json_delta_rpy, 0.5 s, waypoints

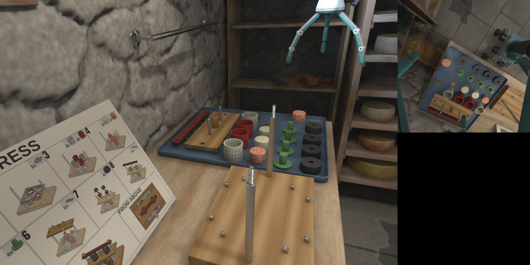R 333 -505 265, -1 -1 -100, 7 100 -1, 175, tips 0 -119 186, 101 58 186, -101 58 186. Base. Camera 432 450 453, 31 -85 -43, -95 -31 -6

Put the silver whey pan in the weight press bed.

{"arm": {"position": {"x": 45.4, "y": 139.4, "z": -10.9}, "rotation": {"roll": -0.5, "pitch": 0.6, "yaw": -10.1}, "thumb": {"thumb_x": 0.0, "thumb_y": -1.1, "thumb_z": -0.9}, "index": {"index_x": 2.2, "index_y": 1.3, "index_z": -1.5}, "middle": {"middle_x": -2.2, "middle_y": 1.3, "middle_z": -1.5}}, "base": {"forward": 0.0, "left": -0.4, "turn_left": 0.0}}
